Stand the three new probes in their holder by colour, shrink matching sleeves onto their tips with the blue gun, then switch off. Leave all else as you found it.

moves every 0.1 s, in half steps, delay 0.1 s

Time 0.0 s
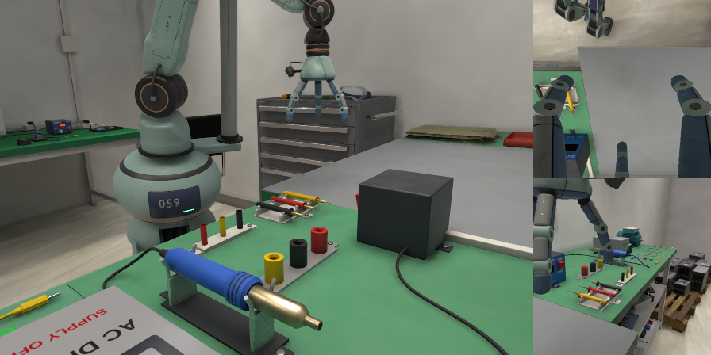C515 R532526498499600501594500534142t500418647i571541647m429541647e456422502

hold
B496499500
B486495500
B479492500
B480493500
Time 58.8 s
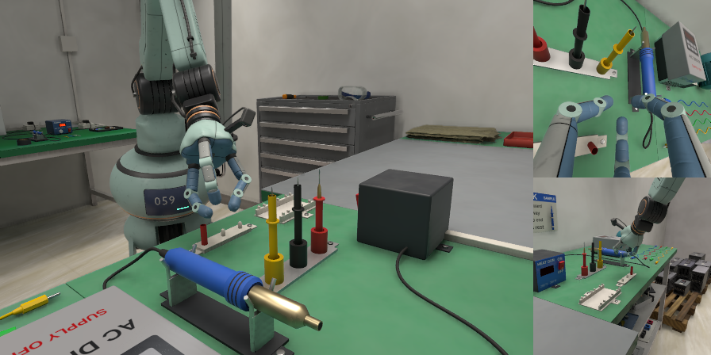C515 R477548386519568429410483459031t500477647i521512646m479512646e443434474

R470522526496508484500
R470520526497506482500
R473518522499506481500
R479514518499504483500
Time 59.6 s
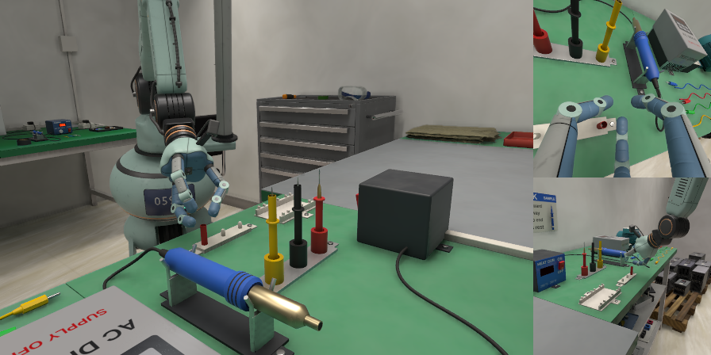C515 R468554394527560425406500466031t500477647i521512646m479512646e440435471

hold
R497508508
R492520517
R492532521
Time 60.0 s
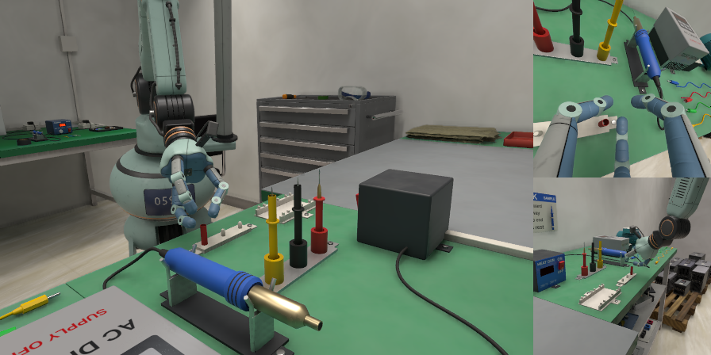C515 R468555395528560425406500466031t500477647i521512646m479512646e440435471

R492538523
R495538515
R498528505
R500516500
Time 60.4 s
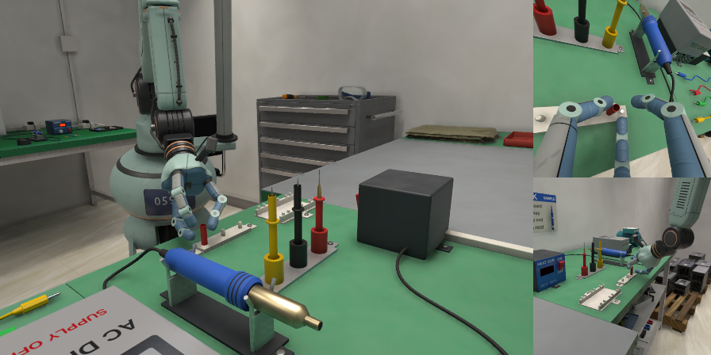C515 R466563399527560425406500466031t500477647i521512646m479512646e442440466

hold
hold
hold
Rt500505500i496498500m504498500
hold
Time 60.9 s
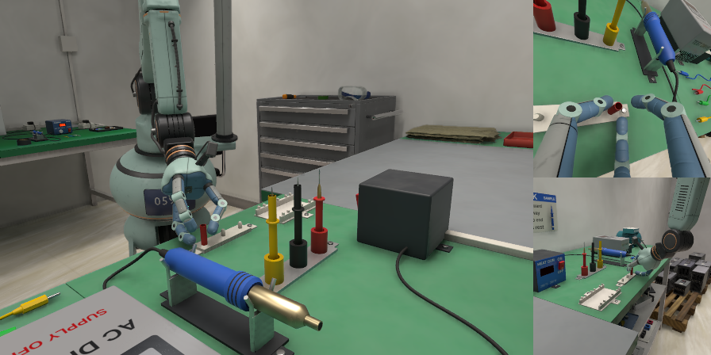C515 R466564399527560425406500466031t500477647i520512646m479512646e442441464

Rt500505500m504498500
Rt500505500i496498500m504498500
Rt500503500i496498500m504498500
Rt500499500i496498500m504498500
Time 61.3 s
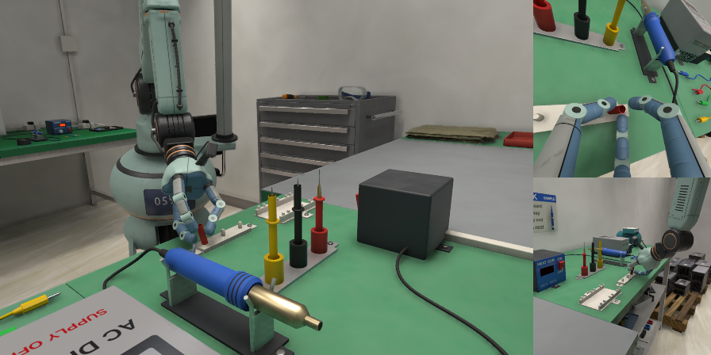C515 R466564399527560425406500466021t500482647i516509646m484509647e442441464

Rt500499499i496498500m504497500
Ri496498500m504497500
Ri496498500m504497500
Ri496497500m505498500
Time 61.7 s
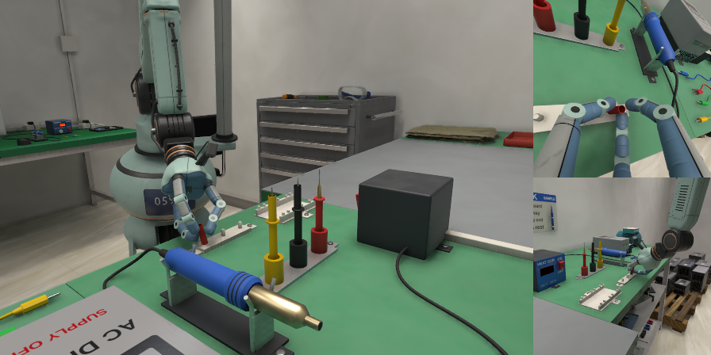C515 R466564399527560425406500466015t500481646i512507646m488506647e442441464

Ri496497500m505498500
Ri496497500m505497500
Ri496497500m500499499
Ri497498500m502498499
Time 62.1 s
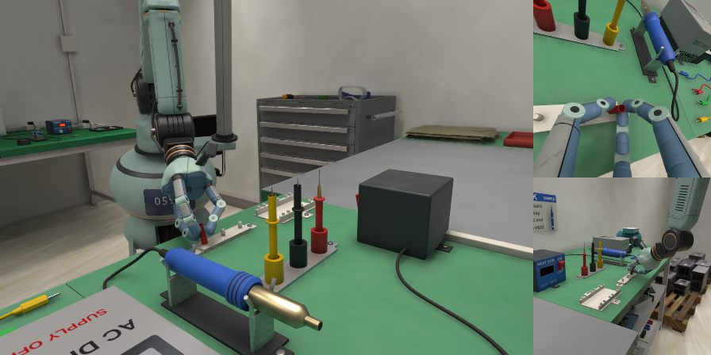C515 R466564399527560425406500466009t500481646i508504647m492505648e442441464

Rt500504498i496498497m506496496
Rt500506497i494497495m509495495
Rt500506498i495497496
Ri494497496m507496496
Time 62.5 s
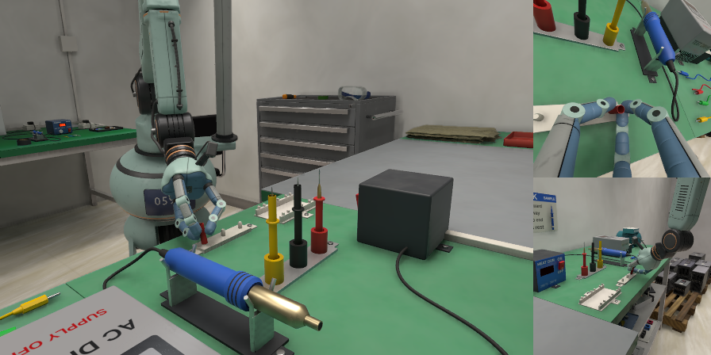C515 R466564399527560425406500466006t500482646i506503646m493504646e442441464

hold
hold
R500486500
R500472500
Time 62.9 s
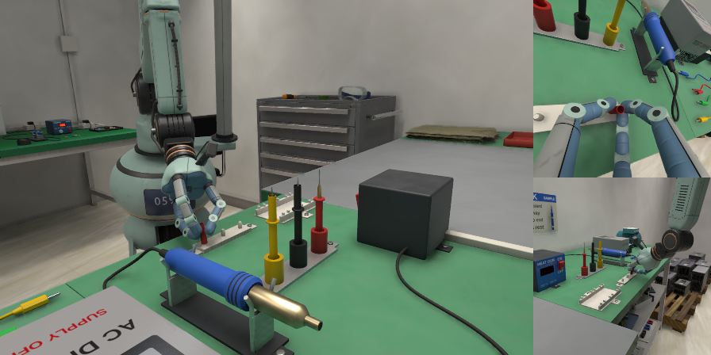C515 R466564399527560425406500466006t500482646i506503646m493504646e442441464

R507458501501498502500
R518446501502496504500
R539444501504490505500
R562446502505482507500
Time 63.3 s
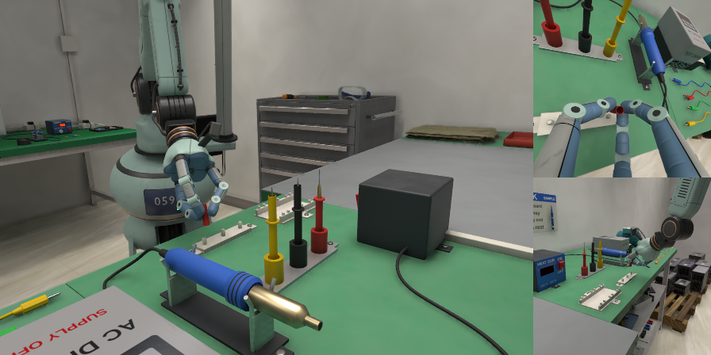C515 R469554399528562426407499463006t500482646i506503645m493504646e440435472

R579444501506478508500
R588438502507476510500
R588438504507476510500
R588440504506476508500
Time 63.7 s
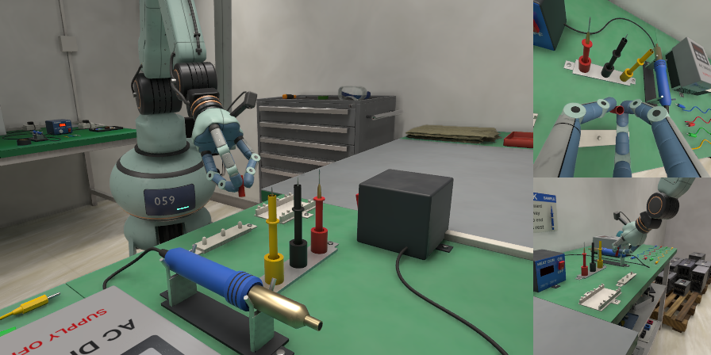C515 R487541399535567435415495448006t500482646i506503645m493504646e440428482

R584442504506478508500
R575448503506480508500
R558460504505484507500
R536476502502490504500t500506498m506495497
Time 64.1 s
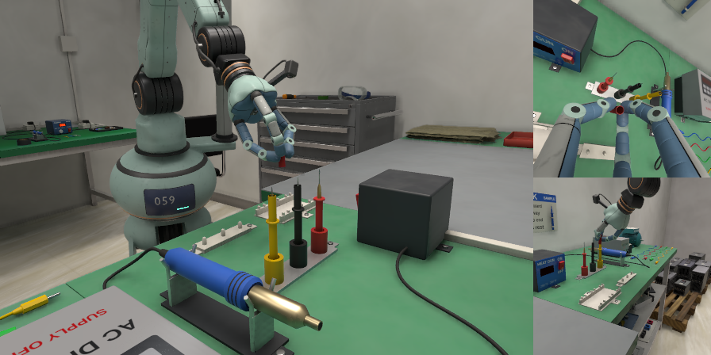C515 R504530400540572444424492435006t500482646i506503645m493504646e441426487

R520490502
hold
R503500501
R500500500500500500500
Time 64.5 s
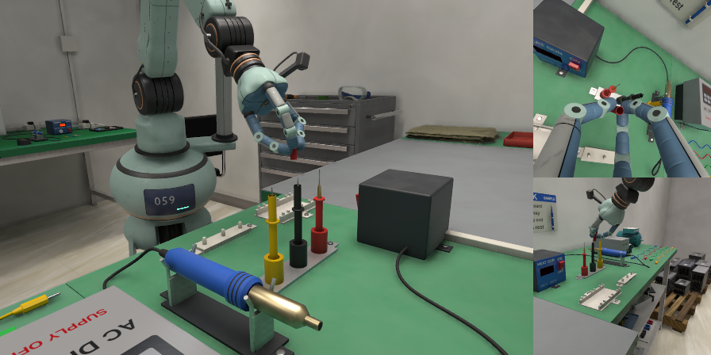C515 R507528400542573445426492433006t500482646i506503645m493505647e442426488

R502500499
R509500492503498501500
R518500481503498503500
R528498469505498507500
R537500460508496508500
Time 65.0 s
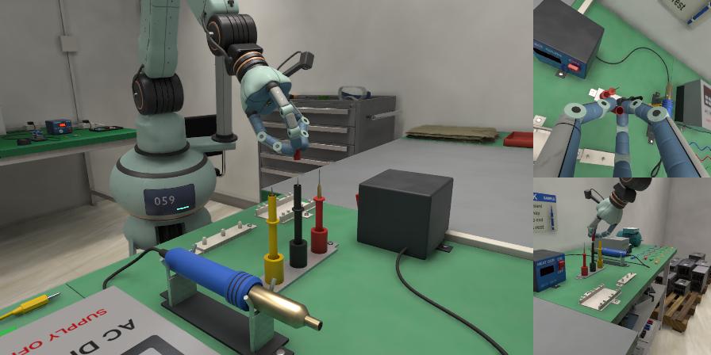C515 R509528398541574447427492432006t500482646i506503645m493505647e443427486

R535506464508496508500
R527512471505498507500
R515518483
R507522495
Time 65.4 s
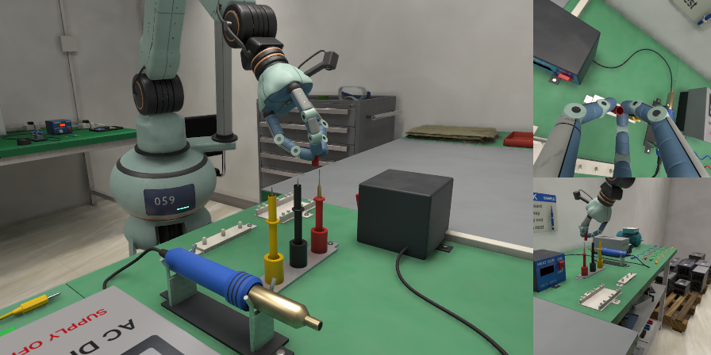C515 R516529390538579452429491430006t500482646i506503645m493505647e448432479

R502524499
R500524500
R498524501
R498526501
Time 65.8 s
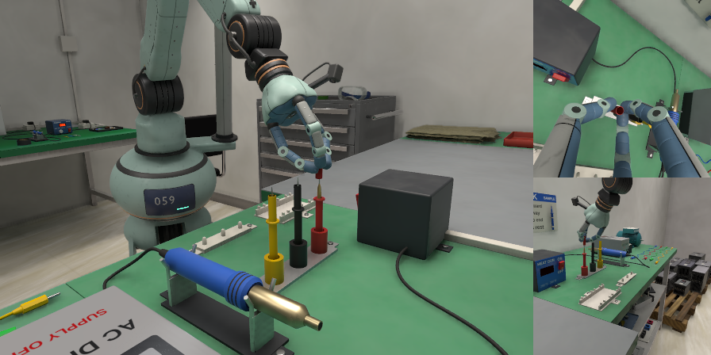C515 R517534389538579452429491430006t500482646i506503645m493505647e450435477

R500526500
R500526500
R500522500
R500518500
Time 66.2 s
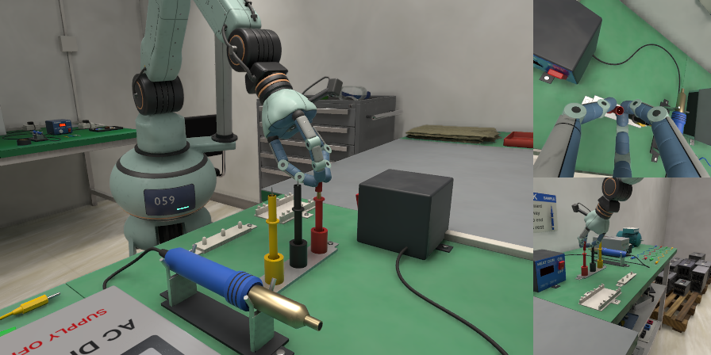C515 R517540390538579452429491430006t500482646i506503645m493505647e452436475

R500510500
hold
hold
hold
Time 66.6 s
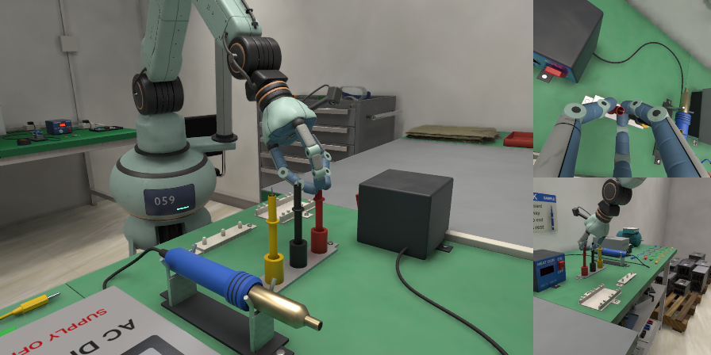C515 R517542390538579452429491430006t500482646i506503645m493505647e452437474

hold
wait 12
Rt500506497m505495497
hold
hold
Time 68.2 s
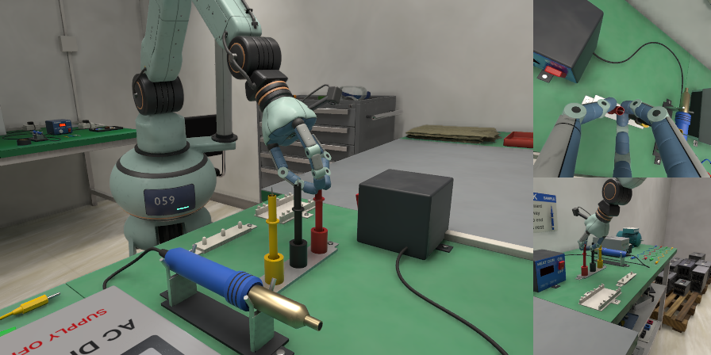C515 R517542390538579452429491430006t500483646i506503645m493505647e452437474

Rt500505498i495498498m505496498
Rt500502499i498499499m502498499
Rt500499500i501500500m499500500
Rt500497500i502501500m498501500
Rt500495500i504502500m496502500
Rt500490500i512507500m486508499
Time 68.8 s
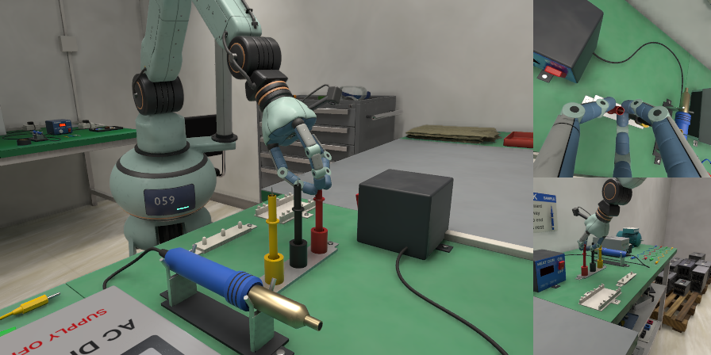C515 R517542390538579452429491430009t500480646i507504646m492506647e452437474

Rt500492500i512507501m487507499
Rt500498500i510506501m491505499
Rt500503500
R495496504t500504500m499500500
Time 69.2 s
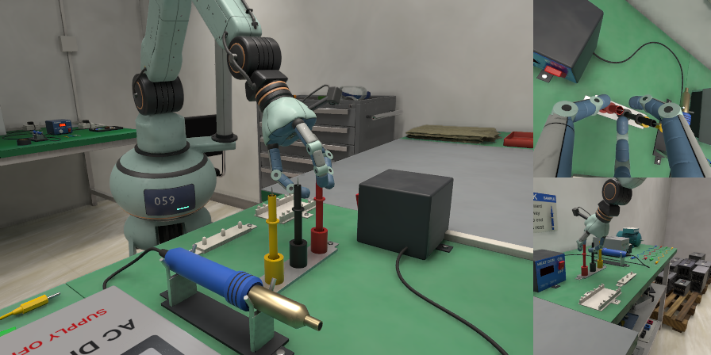C515 R517542390538579452429491430032t500473646i519510646m480512646e452437474

R488494514i501501500
R485494530499500498500
R485496546498498494500
R500508552494496492500
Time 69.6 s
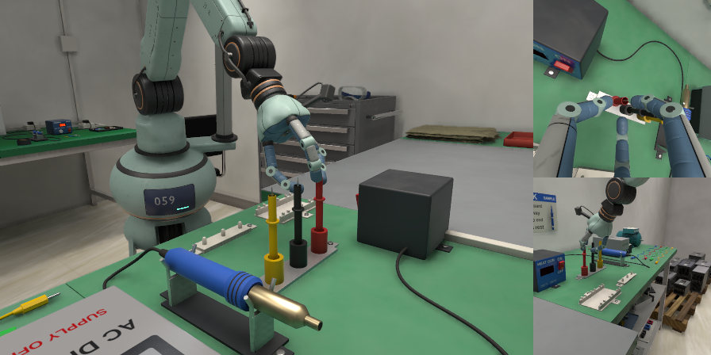C515 R515541394539578451429491430031t500476646i520511647m480512646e451435476

R521528550492496486500
R536540548490498482500
R538542549490498481500
R538540549490496481500
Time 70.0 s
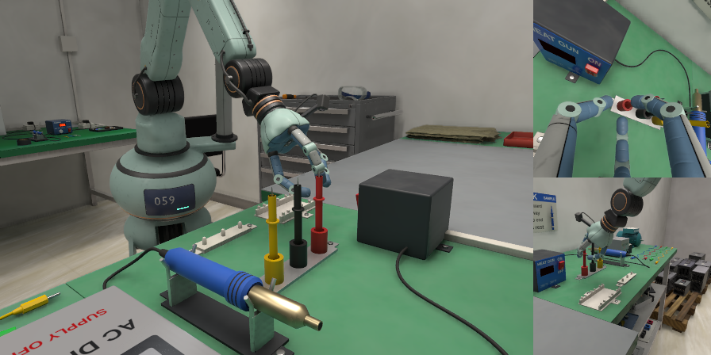C515 R519547405547570447430494429031t500476646i520511647m480512646e452434478

R537542547490494481500
R535538542490496482500
R532532539493496483500
R522522527495496487500
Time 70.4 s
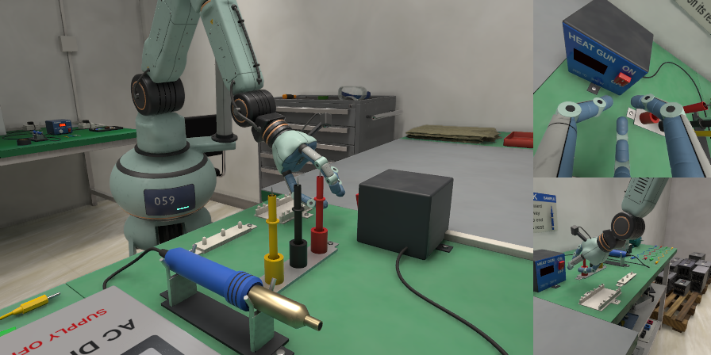C515 R528555414558559443431498428031t500476646i520512647m480512646e459440476

R514516518497498493500
R506508508498500496500
R502504504
hold
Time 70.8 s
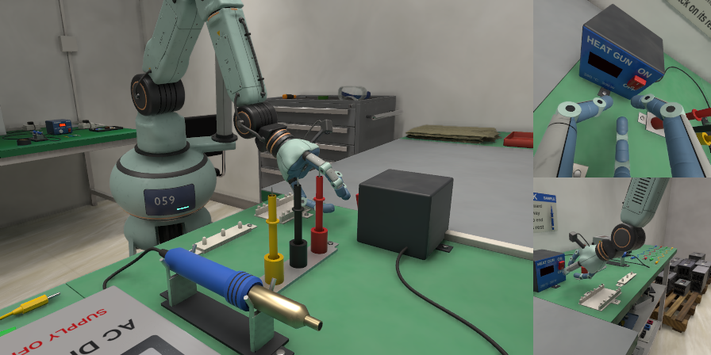C515 R530557417561554443432500427031t500476646i520512647m480512646e463443474

hold
hold
R510498493
R518496486
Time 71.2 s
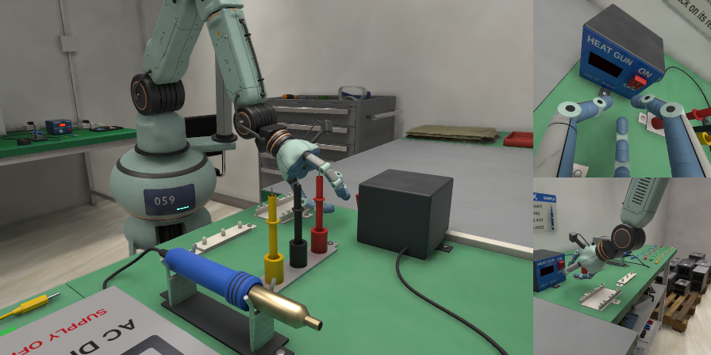C515 R530558417561555443432500427031t500476646i520512647m480512646e464443474

R523494482
R525494481
R523492482
R518490486
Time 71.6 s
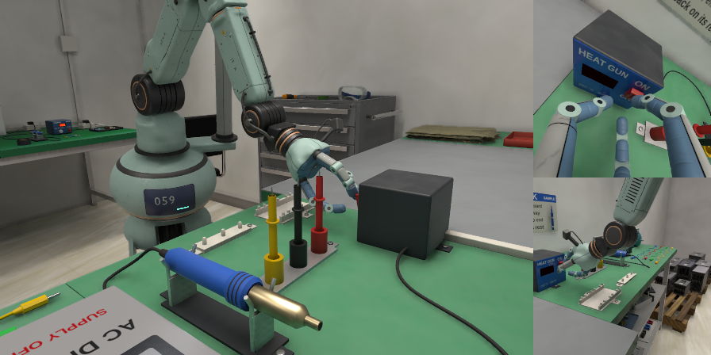C515 R535556413561555443432500427030t500476646i519511646m480512646e465445474

R516490487500498500500
R516492487i508501503
R511496491i511501504
Ri513501505
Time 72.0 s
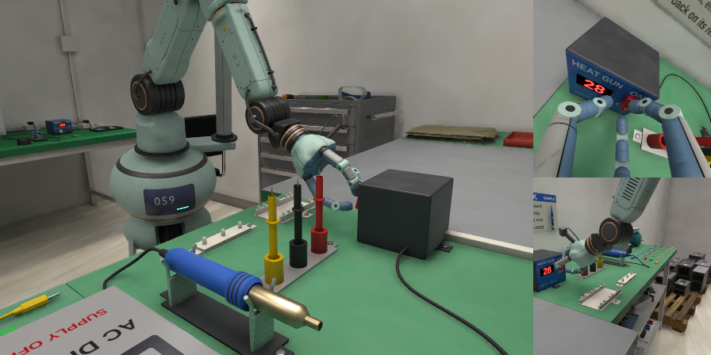C515 R538554411561555443432500427026t500476646i512511643m480512646e465445474

Ri515502506
Ri516502506
R498500501i518502506
R491502508i520502507
